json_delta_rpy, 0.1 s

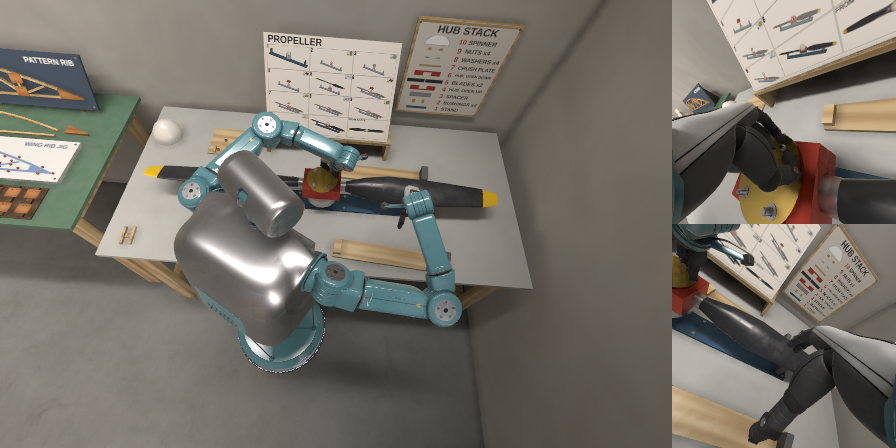R 451 -289 294, 0 0 -100, 97 26 0, 96, tips 15 -22 118, 21 115 118, 4 117 120. L 514 51 169, 0 0 -100, -28 -96 0, 8, tips 18 -31 107, 18 -63 107, 7 -43 73. Base. Camera -155 -367 1199, 42 23 -88, 55 -83 4

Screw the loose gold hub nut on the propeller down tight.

{"left": {"middle": {"middle_x": 0.0, "middle_y": 0.4, "middle_z": 1.2}}}
